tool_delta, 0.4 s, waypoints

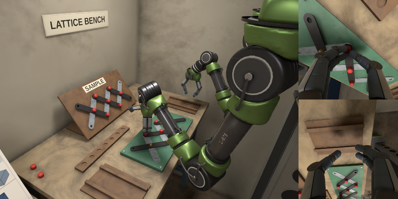R 275 517 1073, 1 100 0, 89 -1 -45, 35, tips 0 -26 145, 12 25 146, -12 26 147. L 14 570 764, 1 100 -4, -9 4 99, 5, tips 0 12 145, 12 -11 146, -12 -10 146. Base. Camera 613, 2 47 88, 100 -5 0

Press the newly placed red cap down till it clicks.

R500500500500500500501t500500500i500499500m500500500 L500500508500500500495t500486494i500512496m500511495 B500500500
